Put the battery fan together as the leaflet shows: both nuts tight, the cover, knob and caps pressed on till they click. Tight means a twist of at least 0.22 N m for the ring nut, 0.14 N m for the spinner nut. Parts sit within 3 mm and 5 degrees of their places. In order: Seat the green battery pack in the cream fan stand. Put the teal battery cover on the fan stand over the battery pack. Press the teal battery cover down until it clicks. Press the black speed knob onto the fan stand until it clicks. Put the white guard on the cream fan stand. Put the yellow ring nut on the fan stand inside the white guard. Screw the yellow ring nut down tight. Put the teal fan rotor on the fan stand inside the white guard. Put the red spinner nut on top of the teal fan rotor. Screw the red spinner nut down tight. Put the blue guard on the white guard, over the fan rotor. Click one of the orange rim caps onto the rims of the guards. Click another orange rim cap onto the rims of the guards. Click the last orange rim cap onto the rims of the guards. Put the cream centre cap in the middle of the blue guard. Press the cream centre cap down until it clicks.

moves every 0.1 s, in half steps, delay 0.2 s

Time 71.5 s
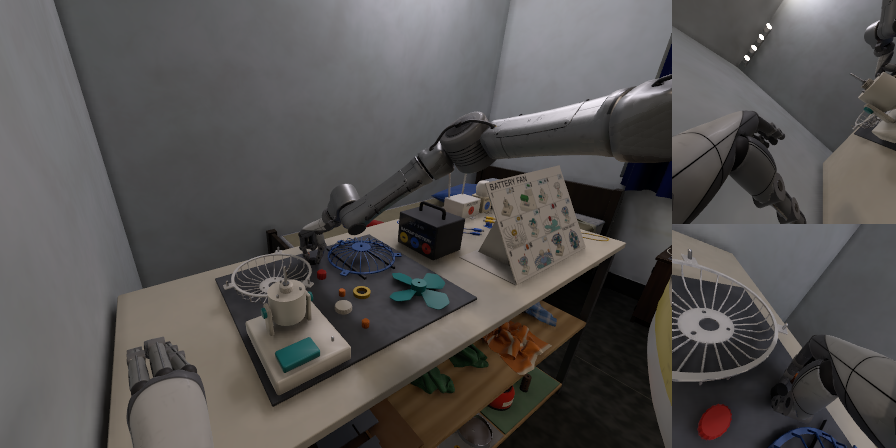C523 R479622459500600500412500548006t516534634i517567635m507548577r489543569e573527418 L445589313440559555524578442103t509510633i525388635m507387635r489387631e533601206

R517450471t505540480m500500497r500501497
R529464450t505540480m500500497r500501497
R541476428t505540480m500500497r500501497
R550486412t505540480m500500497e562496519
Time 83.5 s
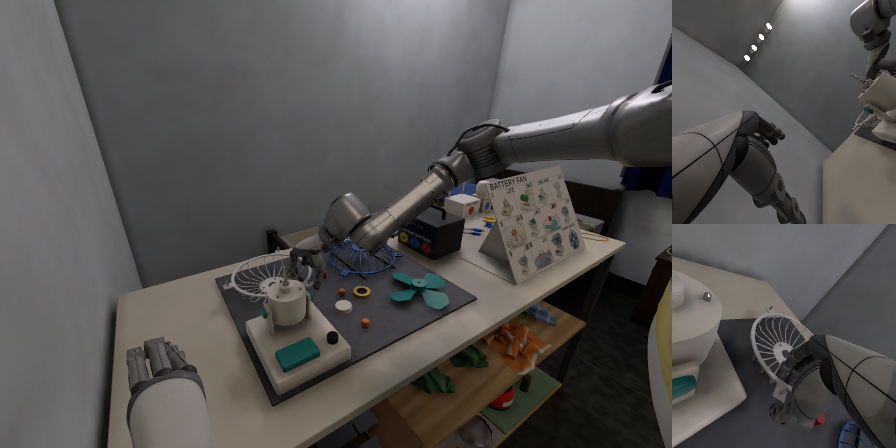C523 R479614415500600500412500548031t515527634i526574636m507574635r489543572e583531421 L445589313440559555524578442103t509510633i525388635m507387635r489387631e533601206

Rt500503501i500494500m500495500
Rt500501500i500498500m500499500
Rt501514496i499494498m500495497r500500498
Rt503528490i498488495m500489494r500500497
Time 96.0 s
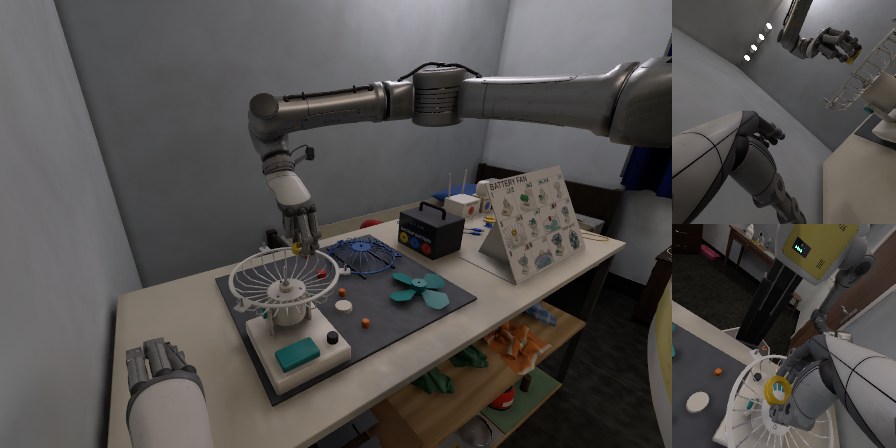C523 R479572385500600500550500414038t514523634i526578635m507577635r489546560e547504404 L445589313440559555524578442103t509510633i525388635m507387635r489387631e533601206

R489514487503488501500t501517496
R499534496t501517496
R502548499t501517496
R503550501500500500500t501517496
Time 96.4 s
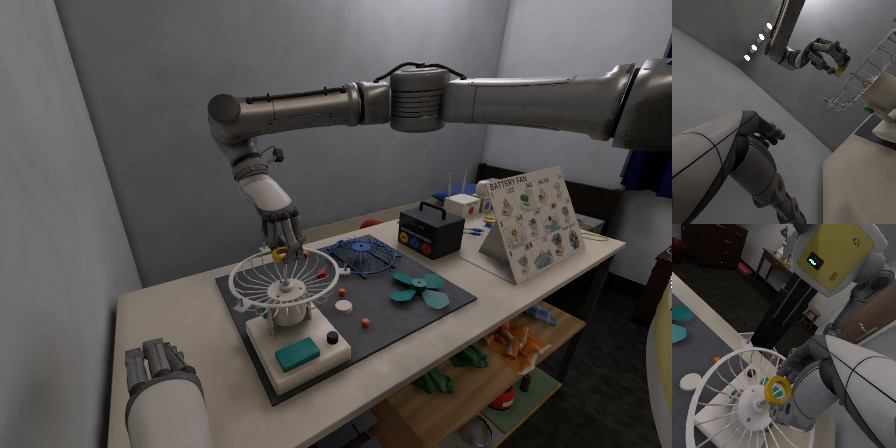C523 R472572379500600500566500425038t514523634i526578635m506577635r489546560e536505393 L445589312440559555524578442103t509510633i525388635m507387635r489387631e533602206

R504546499t501517496
R504538499t501517496e493520487
R504520501t501517496
Rt501517496m500492498
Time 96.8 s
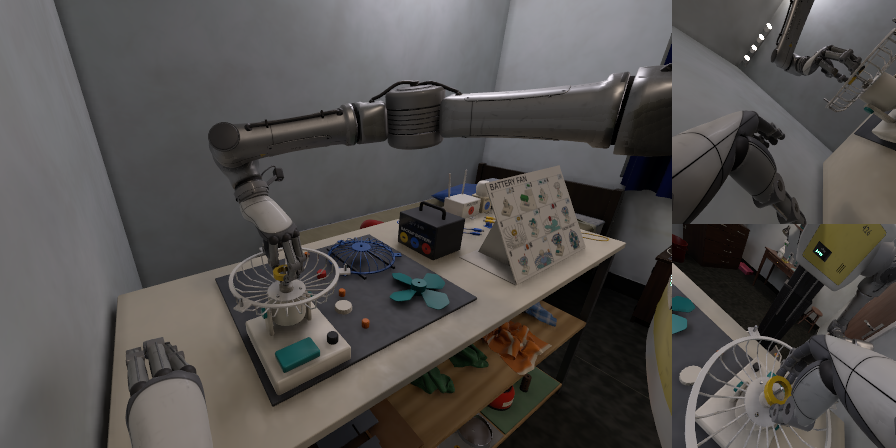C523 R472583379501600500567500426038t514523634i526578635m506577635r489546560e535512391 L445589313440559555524578442103t509510633i525388635m507387635r489387631e533602205

Rt501517496
Rt501517496
Rt501517496
Rt501517496
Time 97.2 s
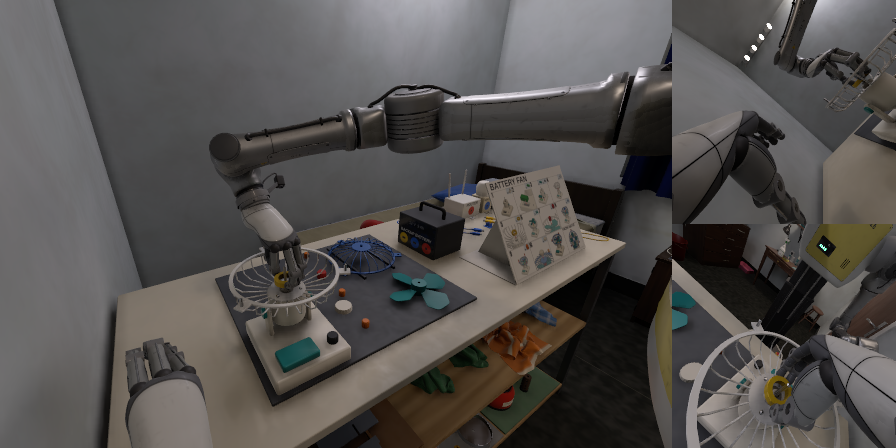C523 R472586379500600500567500425038t514523634i526578635m506577635r489546560e535513390 L445589313440559555524578442103t509510633i525388635m507387635r489387631e533601206

Rt501517496
R504498501t501517496
Rt500517496
Rt500517496
Rt500517496
Rt500517496
R504500501t500517496
R504504501t500517496
R504506501t500517496
R504508499t500517496
R504508499t500517496
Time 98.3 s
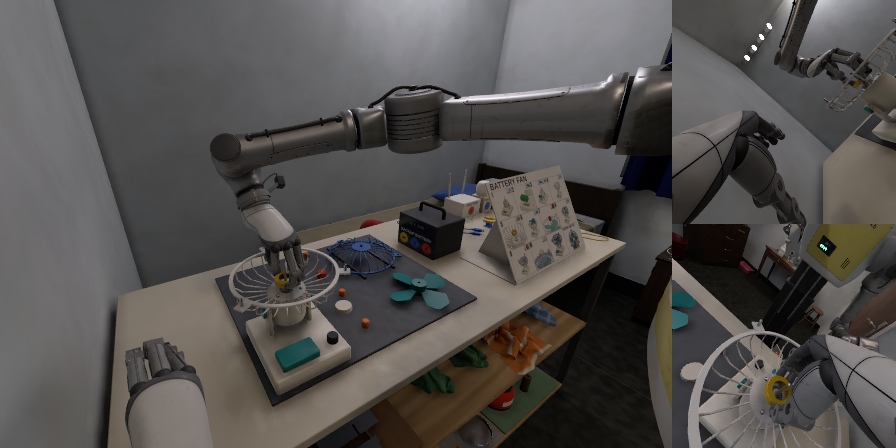C523 R472587379500600500567500425038t514523634i526578635m506577635r489546560e535513391 L445589313440559555524578442103t509510633i525388635m507387635r489387631e533601206

R503510501t500517496
R503508501t500517496
Rt500517496
Rt500517496
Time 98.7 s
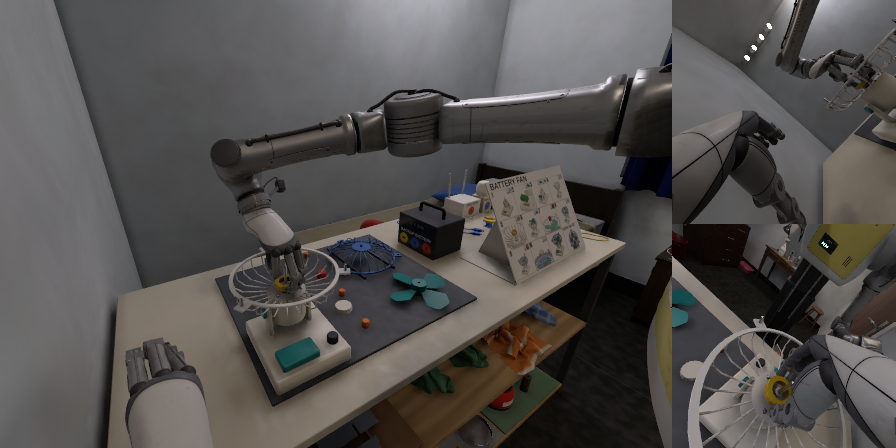C523 R472589379500600500567500425038t514523634i526578635m506577635r489546560e534515390 L445589313440559555524578442103t509510633i525388635m507387635r489387631e533601206

Rt500518496
Rt500518496
Rt500518496
Rt500518496e504516499
Rt500518496e502528499
R504500501498518501500t500518496
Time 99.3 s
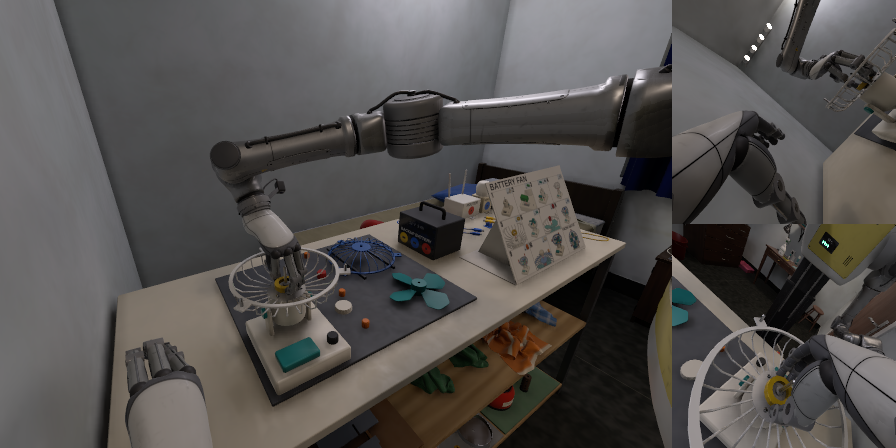C523 R472589379500600500567500425038t514523634i526577635m506577635r489546560e534515390 L445589312440559555524578442103t509510633i525388635m507387635r489387631e533601206

R504500501500558500500t500518496
R504502501500594500500t500518496e573522574
R503500501501614502500t500518496
R503500503499620503500t500518496e610502589
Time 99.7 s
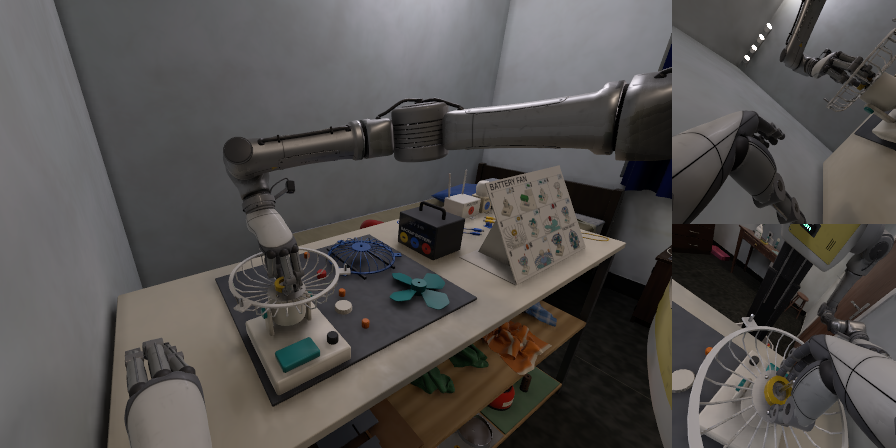C523 R472589379501600501544501410038t514523634i526577635m506577635r489546560e539518395 L445589312441559555524578442103t509510633i525388635m507387635r489387631e533601206

R503500501499622503500t500518496
R503500501499614503500t500517496
R503500501497594503500t500518496e565460541
R503500501499580503500t500518496
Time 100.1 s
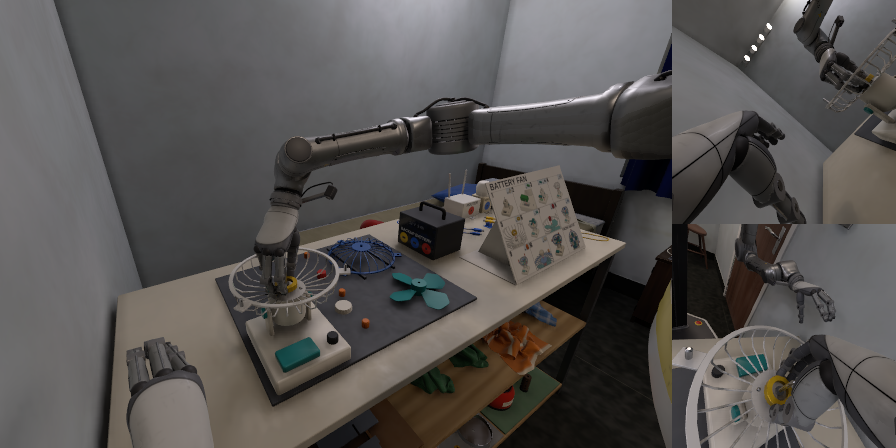C523 R472589379501600502460502409037t514523634i526578635m506577635r489546560e560518413 L445589313440559555524578442103t509510633i525388635m507387635r489387631e533601205

R503500501499576503500t500518496e534470518
R504502499499574503500t500517496e539532516
R503502497499572503500t500518496e546596509
R502500499501576502500t500518496i498492499e535622496
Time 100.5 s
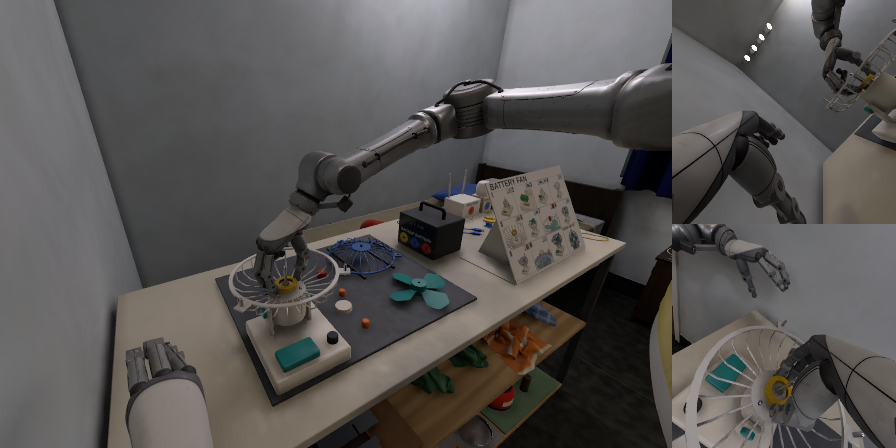C523 R472589379501600500415501447037t514523634i526578635m506577635r489546560e571510419 L445589312440559555524578442103t509510633i525388635m507387635r489387631e533601206

R502500499501594502500t500518496
R502500499501612502500t500518496
R500500500502620499500t499518496i499491498
R501500502502622499500t499518496
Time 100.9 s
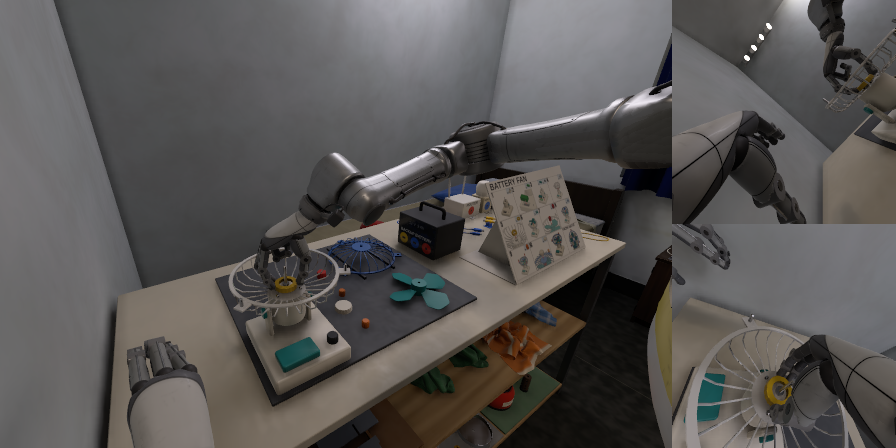C523 R472589379500600499400501508038t514523634i526578636m506577635r489546560e577530419 L445589313440559555524578442103t509510633i525388635m507387635r489387631e533601206

R501500502502622499500t499518496e415534439
R503500501502618499500t499515497i499494499m500495499
R502500499504596499500t500506499i500498500m500498500e423516438
R504500499503566497500t500501500i500501500m500501500e442490461
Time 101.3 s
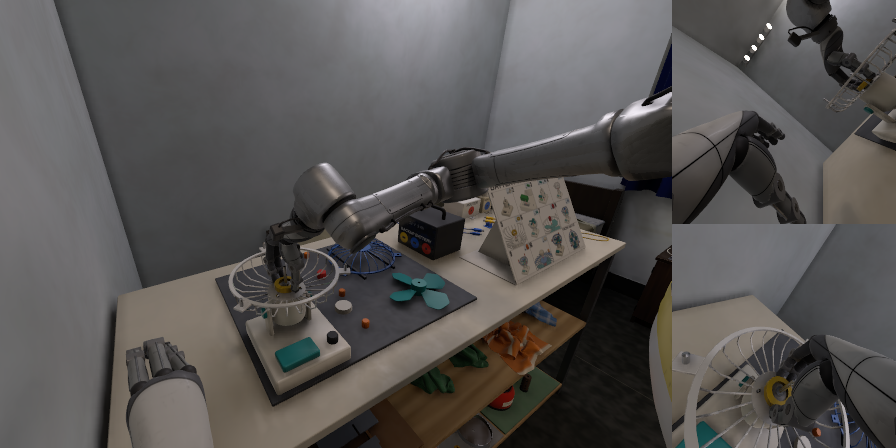C523 R472589380499600498452501588038t514522634i526577635m506576635r489546560e561545405 L445589313440559555524578442103t509510633i525388635m507387635r489387631e533601206

R504496499503516497500t500499500e474450505
R503492501501466497500i500501500m500501500e511440537
R503486501500424500500t500499500i500501500e547448555
R504480501500398500500t500498500i500503500m500503500e573462561
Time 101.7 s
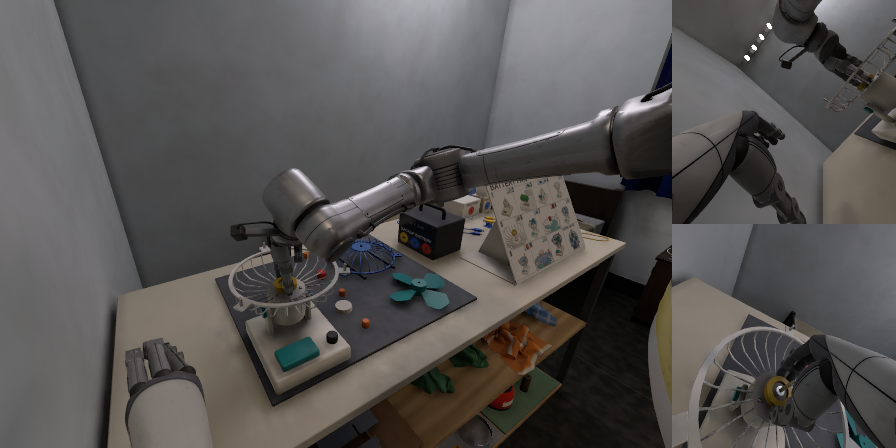C523 R472589380500600500466500594041t514521634i526579635m506578635r489546560e556538404 L445589313441559555524578442103t509510633i525388635m507387635r489387631e533601206

R504482501500386500500t499495500i500506500m500506500r500499503e582468558
R502488499498384501500t500502500i499498500m500498500r500497511e577464551
R502494499498384501500t501506500i499494500m500495500e566454543
R502496499498386501500t501506500i500494500
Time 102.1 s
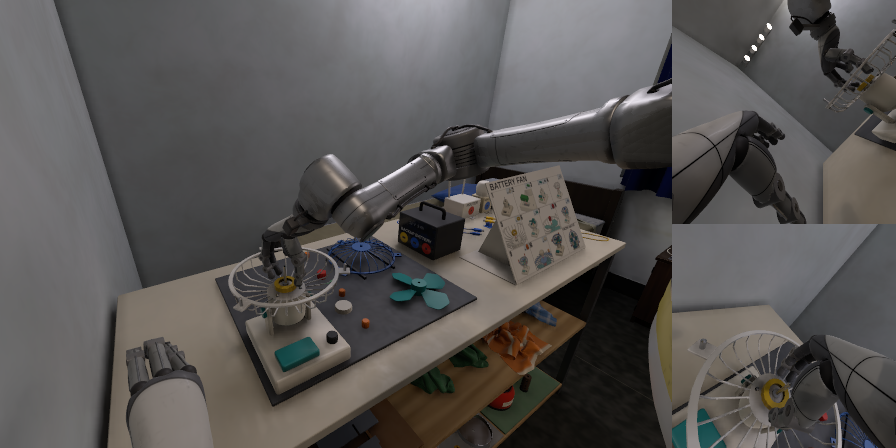C523 R472586380501600500415501552048t513518634i526583636m506582636r489545562e567532414 L445589313440559555524578442103t509510633i525388635m507387635r489387631e533601206

R502496499499396503500t501505500i500496500m500496500
R502496499497410503500t500501500i500499500m500499500e494414508
R500496500498420501500t500506499i499496499m500496499r500500499
R499496503498424501500t500502500i500499500m500499500r501500500
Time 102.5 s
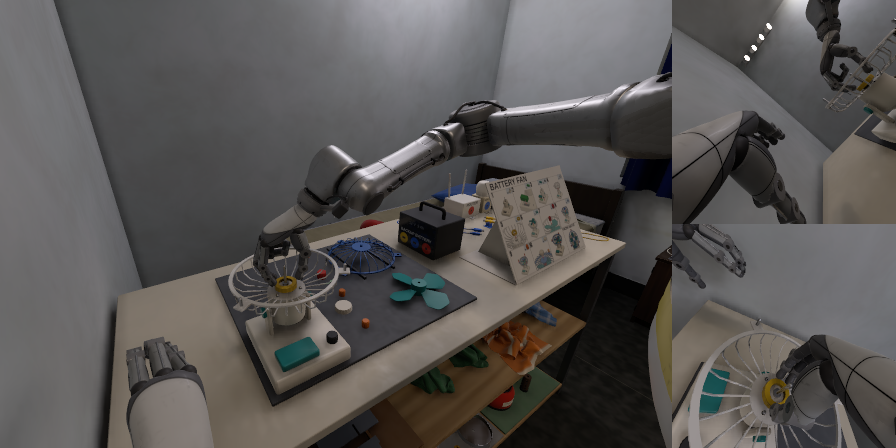C523 R472586379501600501403501476034t514525634i526576636m506575635r489543571e576520420 L445589313440559555524578442103t509510633i525388635m507387635r489387631e533601206

R497496499498424501500t500504499i500498499m500498499e469518485
R499494498498420501500t500499500i500501500m500501500r500500501e466566480
R503498497499406498500
R502498495499392498500i500501501
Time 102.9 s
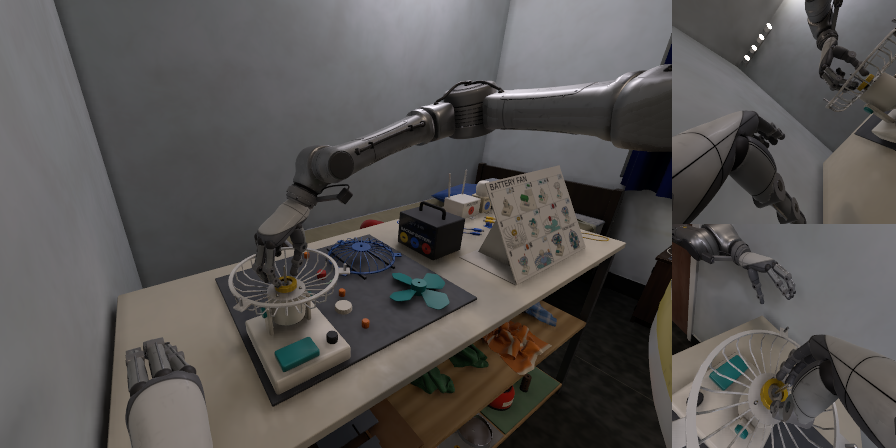C523 R472586380500600501436500423028t515528633i525573635m506573635r490543571e569514418 L445589313440559555524578442103t509510633i525388635m507387635r489387631e533601206

R502496493497386499500
R502498493499386498500e393510419
R504498494499396498500e399492417
R502496495499412498500
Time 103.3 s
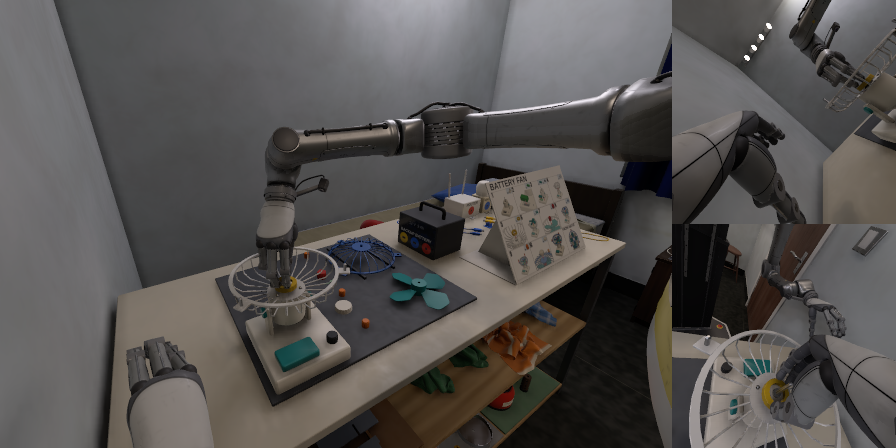C523 R472586380499600500501500400031t515527634i525574636m506574635r489543572e556521410 L445589313440559554524578442103t509510633i525388635m507387635r489387631e533601206

R503496497501446497500
hold
R504498501502496499500
hold
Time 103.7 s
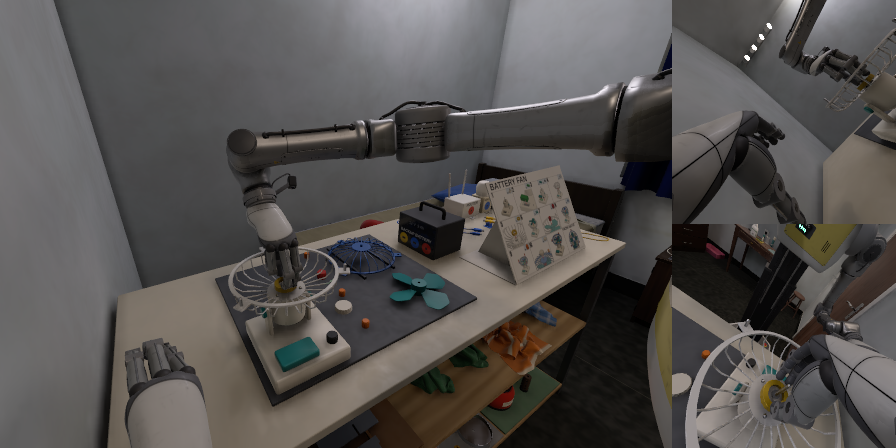C523 R472586379500600499551499414031t515527634i525574636m506574635r489543572e541520396 L445589312440559555524578442103t509510633i525388635m507387635r489387631e533601206

hold
R504508499
R504518499500506500500e499506496
R504518501500532500500e519506519
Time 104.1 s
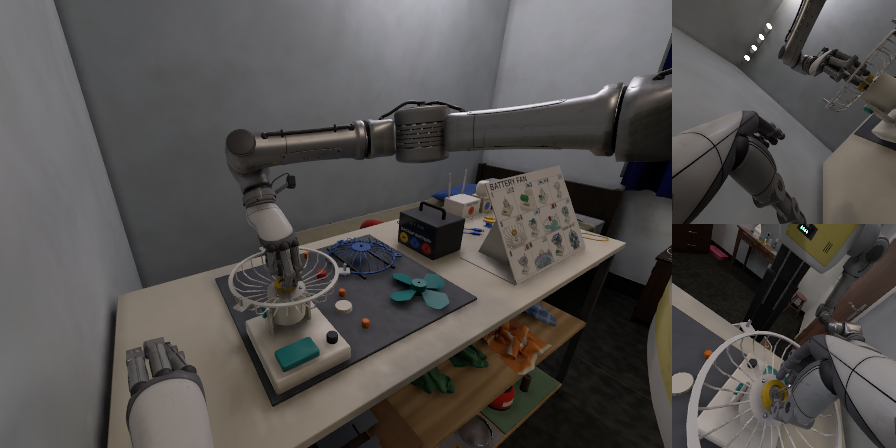C523 R472587379500600500551500414031t515527634i525574636m506574635r489543572e540520396 L445589313440559555524578442103t509510633i525388635m507387635r489387631e533601206

R503518501500564500500i500498499e548510545
R503518503498592501500t500505500i500495499m500497500r500500498e575510567
R503518503496608501500m500497499r500500497
R506518504496614501500
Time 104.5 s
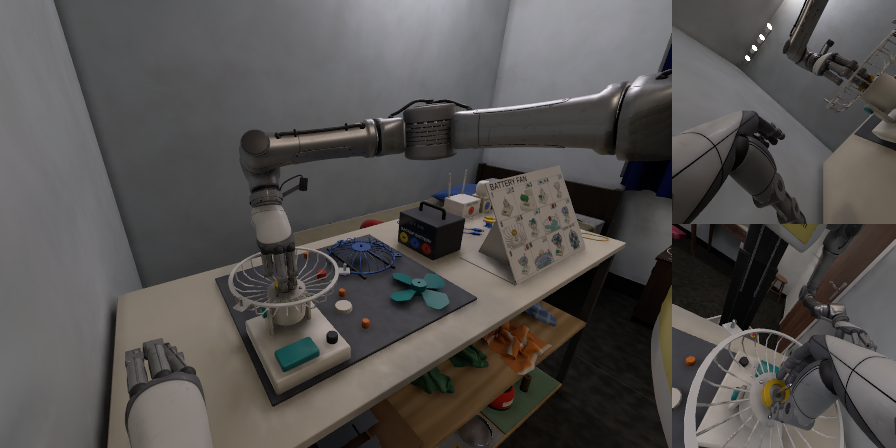C523 R472587379500600502522502402031t515527633i526574635m506575635r489543572e545519401 L445589312440559555524578442103t509510633i525388635m507387635r489387631e533601206

R505518502496614501500r500501498e591482559
R505518502496598501500t500504499e563456539
R505518502496582501500t500504499e540450524
R507518502496574501500t500505499r500500499e531474517 Le500502500
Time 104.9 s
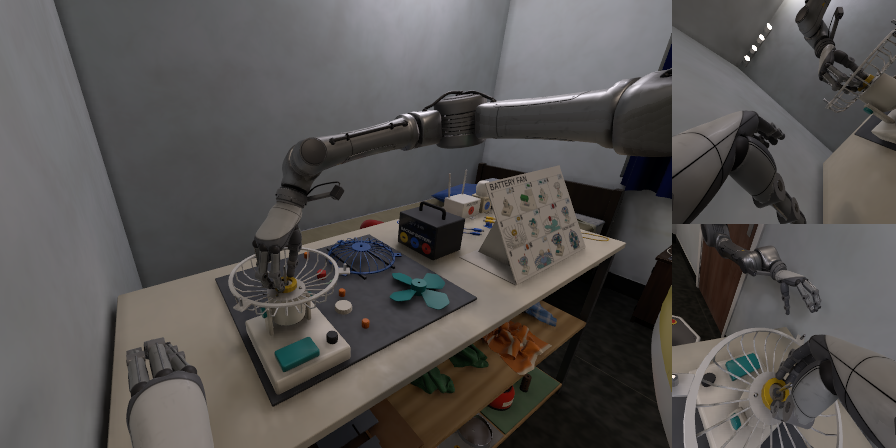C523 R472587379500600502444502417030t515528633i526574635m506574635r489544568e564515415 L445589312440559555524578442103t509510633i525388635m507387635r489387631e533601206

R508518499496574501500t500504500e545538518
R508518499496574501500t500504500e543590513
R508518499496578501500t500504500e533600503
R506518500498590501500t500505499
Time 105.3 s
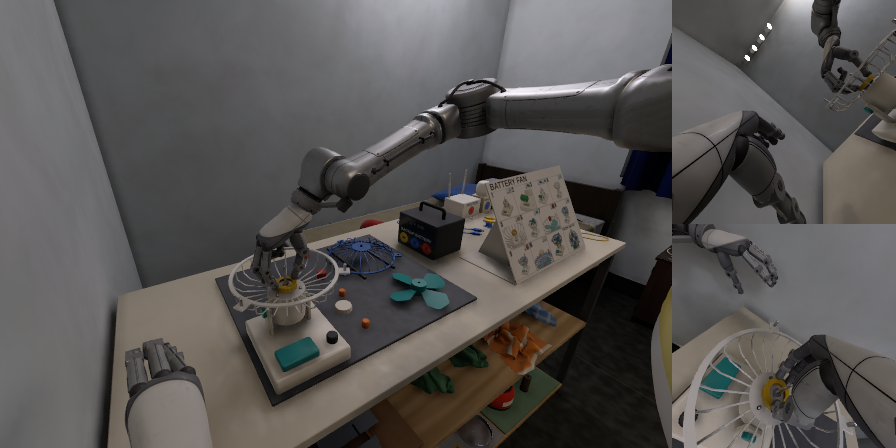C523 R472587380501600501406501465029t515529633i526574635m506574635r489544567e574515420 L445589313441559555524578442103t509510633i525388635m507387635r489387631e533601206

R506518498499606503500t500506499i499494499m500496499r500500499
R506518498501614502500t500506499m500495499
R504518499500616500500t500507499i498493499r500500498e444568454
R504518499500616500500t500508498i498493498m500494498e427556443
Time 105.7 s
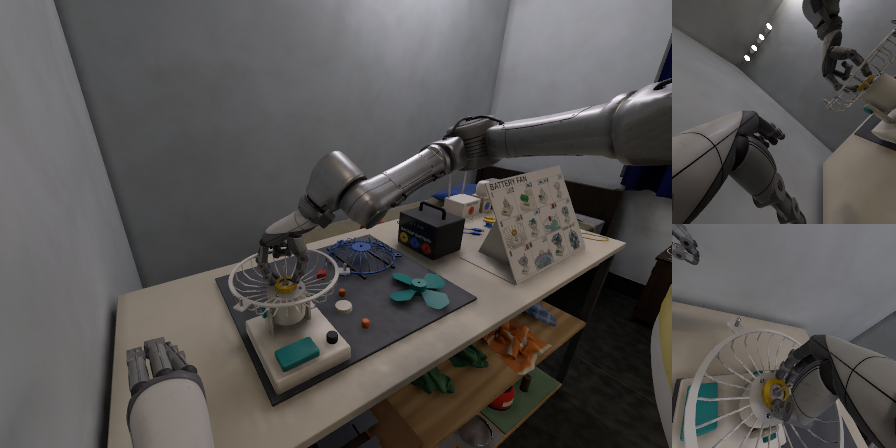C523 R472587380500600500404500526028t515530633i526574636m506575635r489544566e575528419 L445589313440559555524578442103t509510633i525388635m507387635r489387631e533601206

R504518499500616500500t500510498i498493498r500501498e421554432
R506518498502602499500t500512498i499493498m500494498r500501498e428544434
R505518496501580497500t501513497i499494499r500501498e440526445
R503508497501550497500t501514497i499494499m500493498r500501498e463508466
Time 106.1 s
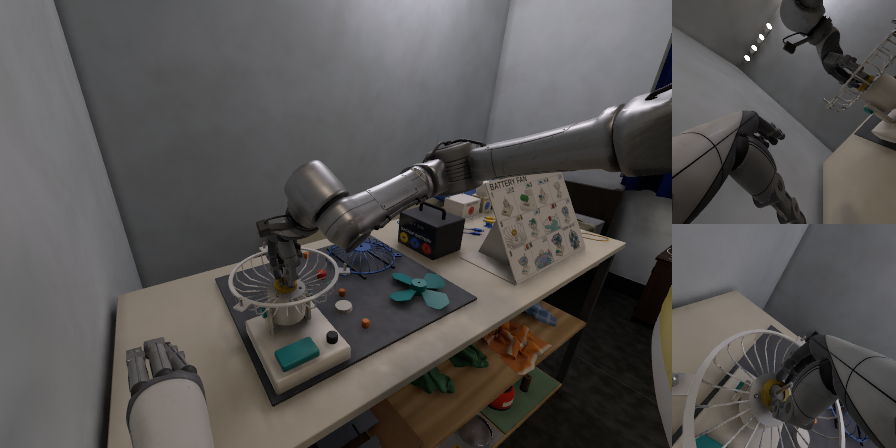C523 R472588380499600499455501589027t515529633i525571634m506573635r489545564e561539408 L445589312440559555524578442103t509510633i525388635m507387635r489387631e533601206

R504498499501518497500t501512497m500494498r500501498
R504492499502480499500t500509498i499496499m500495498r500501498
R502490499500446500500t500505499i500498500m501497499
R502490499500416500500t500501500i500499500m501499500e558464556
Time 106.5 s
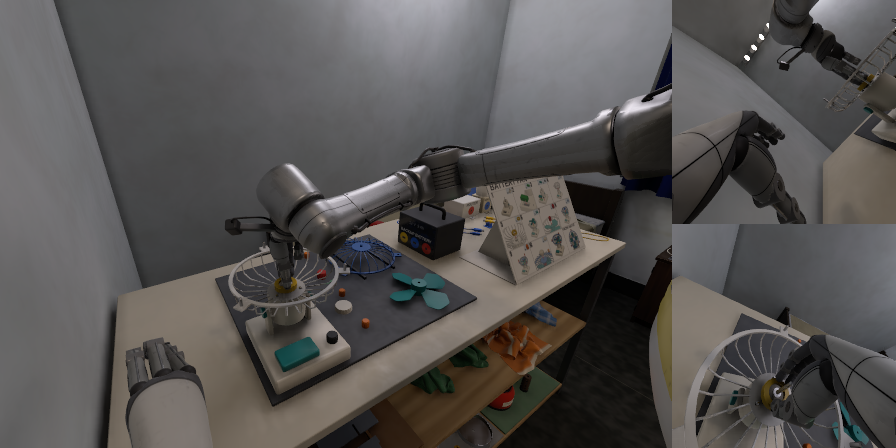C523 R472587380500600500476500597026t515529633i525571635m506573635r489546561e554540402 L445589313441559555524578442103t509510633i525388635m507387635r489387631e533601206

R504492499498396501500t499500500i501500500r500499502e573458563
R504498499498388501500t499495502i500504501m500503501r500495509e581460561
R503498501499386503500t499496501
R502498499499384503500i500503500r500499507e563452541
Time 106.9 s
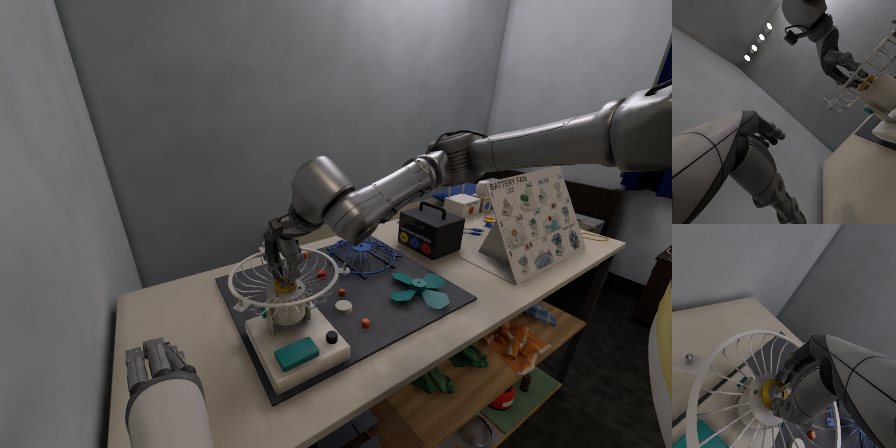C523 R472586379501600500419501559026t515529634i526572635m507573635r489544564e567532414 L445589312440559555524578442103t509510633i525388635m507387635r489387631e533601205

R504498499496386501500
R502496499496398501500
R500496500496412501500
R500498500498420501500
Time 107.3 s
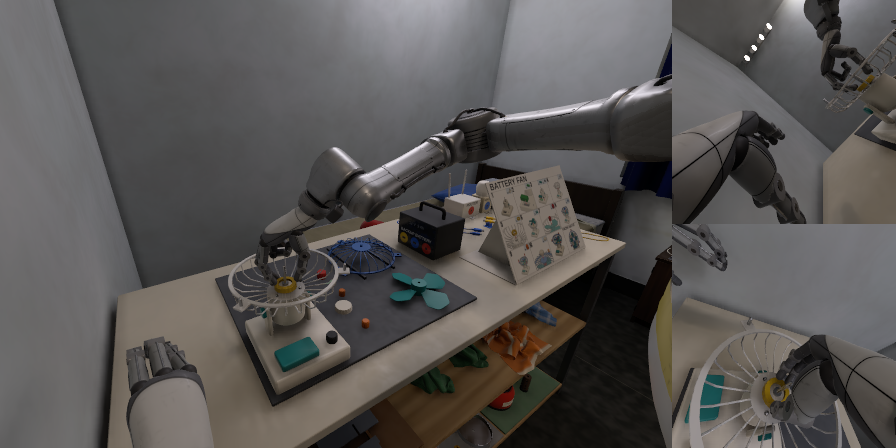C523 R473587379501600501401501490031t515527634i526574635m507574635r489543571e576523420 L445589313440559555524578442103t509510633i525388635m507387635r489387631e533601206

R501498502498422501500
R499496498498422501500e467516484
R501496496497418499500
R502498495499406498500
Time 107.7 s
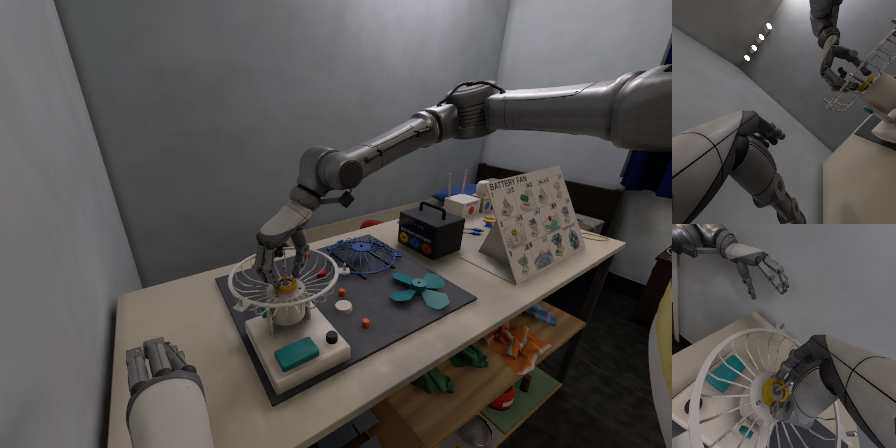C523 R472587380500600501424501435031t515527634i526575635m507574635r489543571e572510420 L445589313440559555524578442103t509510633i525388635m507387635r489387631e533601206

R502498495499394498500
R502498495499386498500
R504498494499386496500
R504498494499402496500e403494418
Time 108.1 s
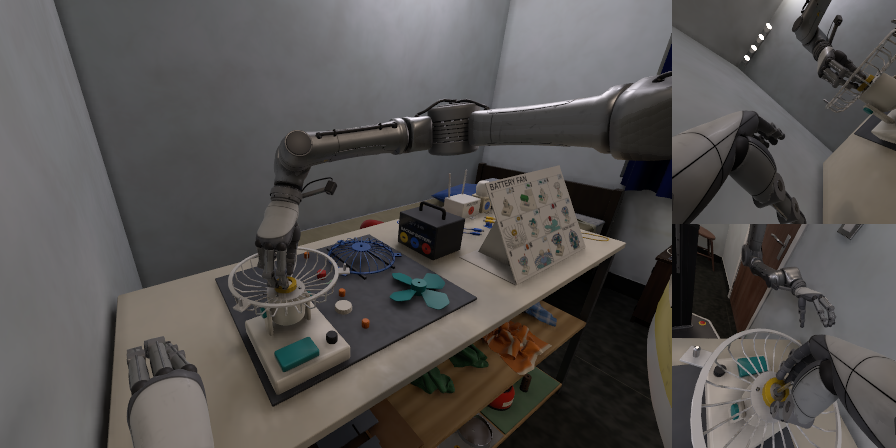C523 R472587380499600501485500401031t515527634i526575635m507575635r489543571e561519413 L445589313440559554524578442103t509510633i525388635m507387635r489387631e533601206

R504496494501422497500
R505496496501454497500
R506498498501482497500
hold
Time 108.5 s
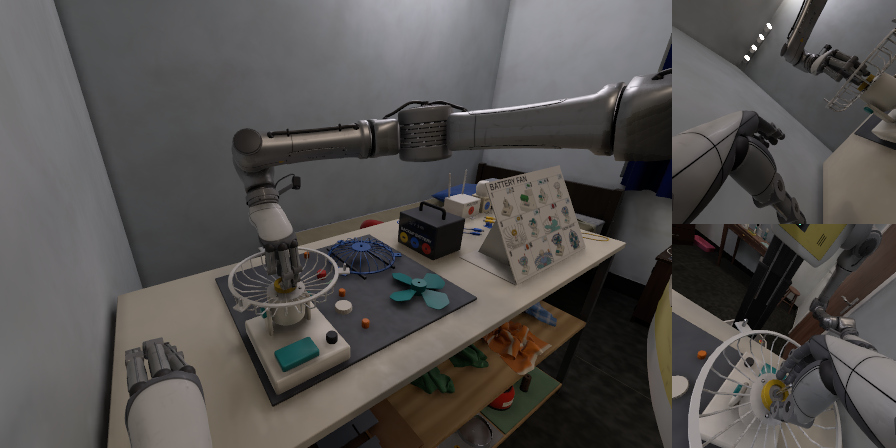C523 R472587379499600499550500413031t515527634i526575635m507575635r489543571e541520397 L445589312440559555524578442103t509510633i525388635m507387635r489387631e533601206

hold
R502508499
R502518499500506500500
R502518499500534500500e519506519
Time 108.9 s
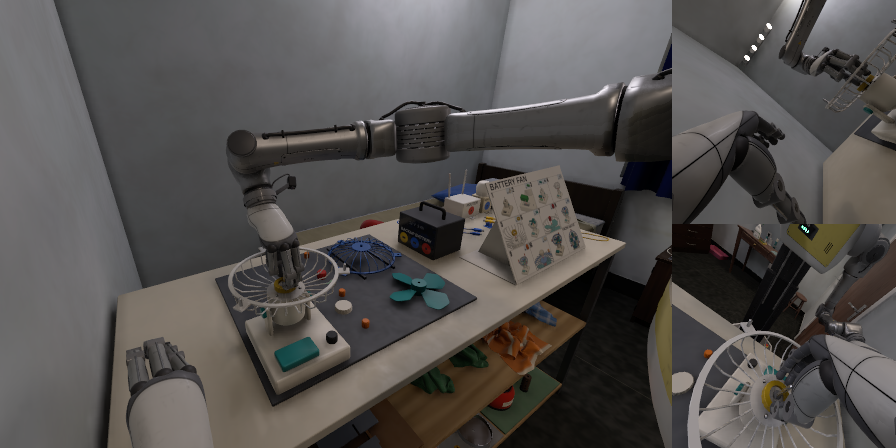C523 R472587379500600500551500414031t515527634i526575635m507575635r489543571e540520396 L445589313440559555524578442103t509510633i525388635m507387635r489387631e533601206

R504518501500564500500e548506547
R505518502499590498500m500499500e574508565
R506518504497608499500e594506575
R506518504496616499500t500499501e599496571
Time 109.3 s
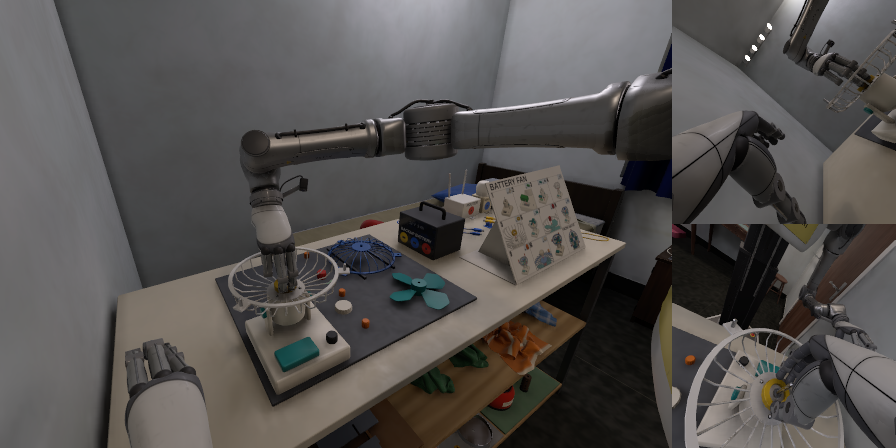C523 R472588379499600502522502402031t515527634i526575635m507575635r489543571e545519401 L445589312440559555524578442103t509510633i525388635m507387635r489387631e533601206

R505518502496614501500e591482559
R505518502496600501500e565458541
R507518502494582502500i499497500e543450525
R507518502496574501500t499497501m500497499e536476517
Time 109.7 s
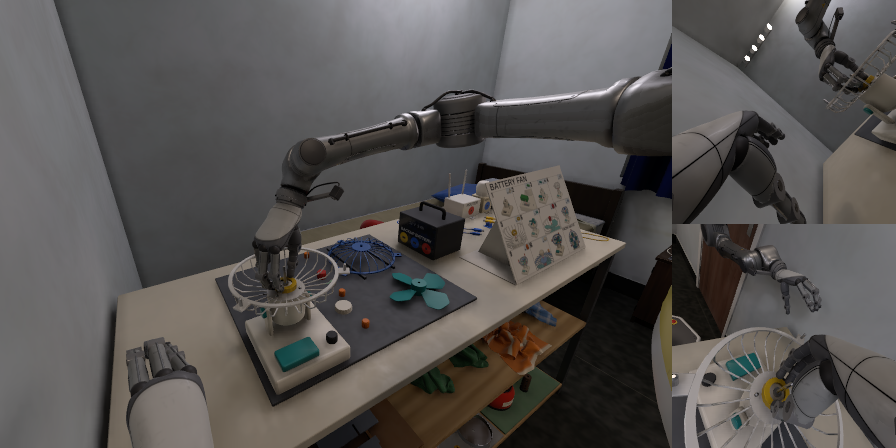C523 R472588380500600503444502417031t515528633i526576635m507576636r489543571e564515415 L445589312440559555524578442103t509510633i525388635m507387635r489387631e533601206

R508520497496572501500t499497502e542540517
R508520499496574501500i499497500e545590514
R508520499497578503500t499497502e535602504
R506520500499592503500t499496501e521604493
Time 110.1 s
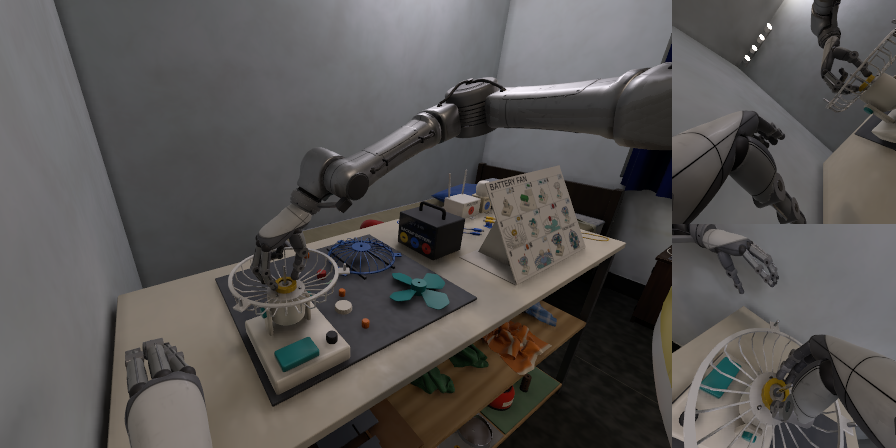C523 R472588379501600501409502458030t515528634i526575636m507575635r489543571e571510419 L445589312440559555524578442103t509510633i525388635m507387635r489387631e533601206

R506520500499606503500m500497500e495598479
R506520500499614503500e469586466
R506520500499616503500t499495501e448572455
R506520500501618502500i500497499e431564442
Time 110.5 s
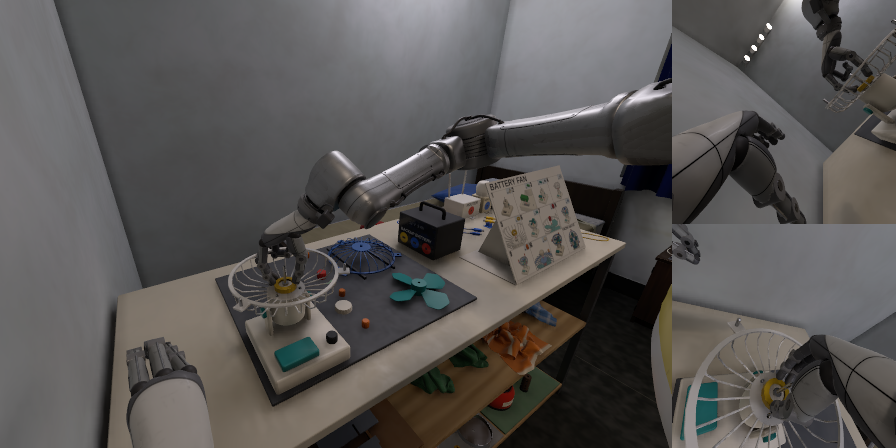C523 R472587380501600500407501536030t515528635i525575636m507575636r489543571e572531417 L445589312440559555524578442103t509510633i525388635m507387635r489387631e533601206

R506520500500616500500e423558432
R506520498502602499500e430546434
R505520496504580499500t499496500i500499500e440526445
R505510496504550499500e463510466
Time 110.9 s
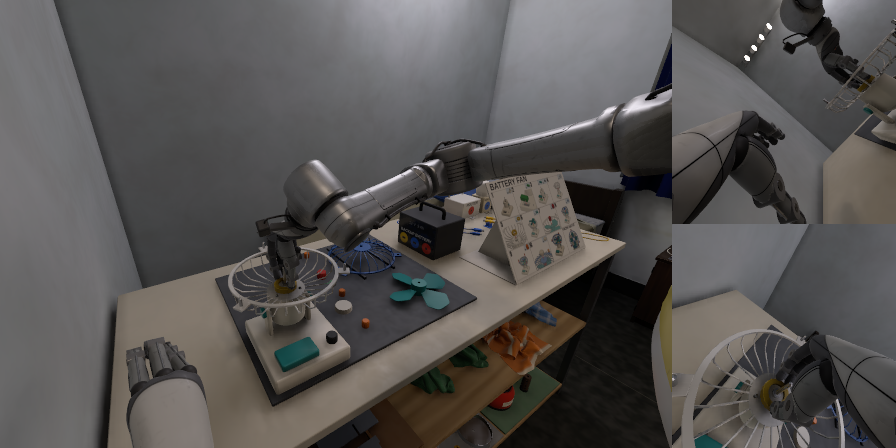C523 R472588380500600498462501592030t515527635i526573635m507573635r489543571e558540405 L445589313440559555524578442103t509510633i525388635m507387635r489387631e533601206

R506498498i499500500e485500488
R504494499502480499500m500500499e509486514
R504492499501446502500
R504492499501416502500t500501500i501501500
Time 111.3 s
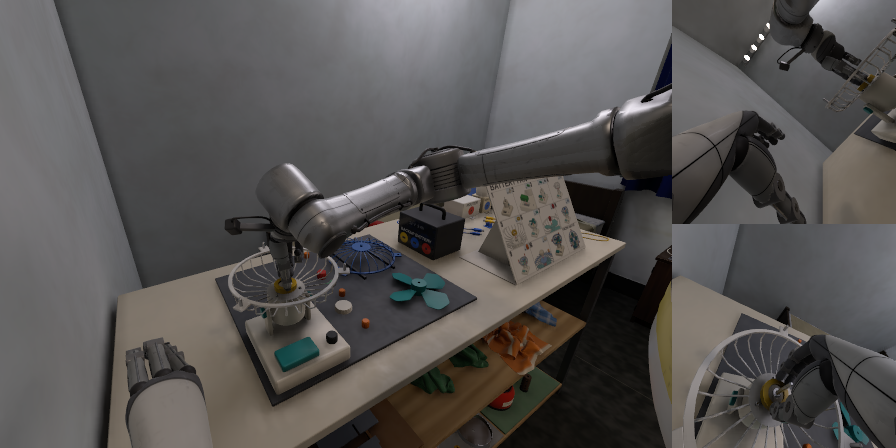C523 R472587380501600500476501597033t514524635i525573635m507574635r489543571e554540402 L445589313441559555524578442103t509510633i525388635m507387635r489387631e533601206

R504494499500398500500t501503499m500501500e573462561
R504498499498388501500t501503500m500501501
R502498499498384501500e578456553
R503498501499384503500t500501500
